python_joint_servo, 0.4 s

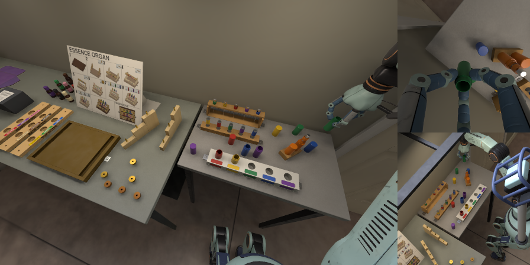R joints 26 26 72 5 72 -123, 504 -236 159, 1 0 -100, -10 99 0, 22, tips 0 -19 146, 16 9 146, -17 10 146. Torso joints 203. Base. Camera 49 222 592, 58 10 -81, 16 -99 0
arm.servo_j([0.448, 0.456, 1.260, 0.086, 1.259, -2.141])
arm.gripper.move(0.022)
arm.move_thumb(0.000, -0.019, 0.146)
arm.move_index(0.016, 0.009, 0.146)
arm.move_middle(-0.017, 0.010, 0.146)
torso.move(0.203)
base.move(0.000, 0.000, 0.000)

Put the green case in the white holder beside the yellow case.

arm.servo_j([0.355, 0.232, 1.498, 0.071, 1.245, -2.046])
arm.gripper.move(0.007)
arm.move_thumb(0.000, -0.008, 0.141)
arm.move_index(0.003, 0.001, 0.139)
arm.move_middle(-0.004, 0.002, 0.139)
